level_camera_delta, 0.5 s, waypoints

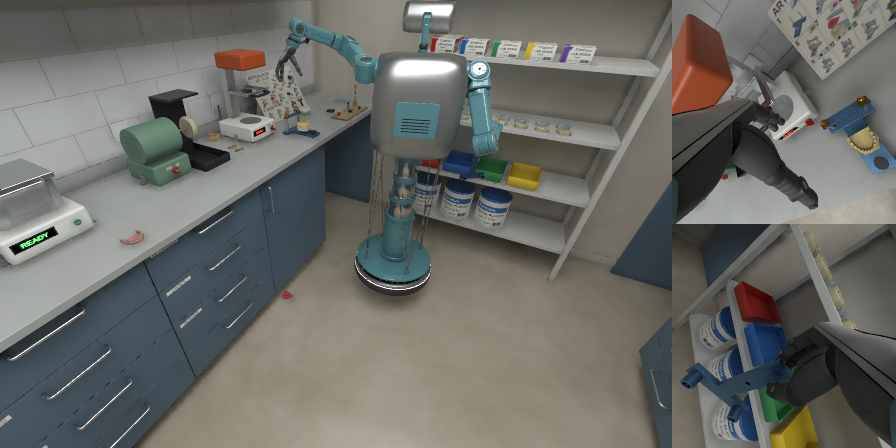R 801 723 1719, 24 96 17, -15 -13 98, 24, tips 15 26 124, 24 65 125, 6 66 125. L -230 359 1793, 22 94 -25, 92 -29 -28, 96, tips 15 12 123, 23 -106 124, 6 -106 125. Base. Camera 1580, 0 58 81, 100 -1 0

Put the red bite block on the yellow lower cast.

R500499499500500500486t503529490i499486495m499484493 L499500500500500500500i500500500m500500500 B544548465
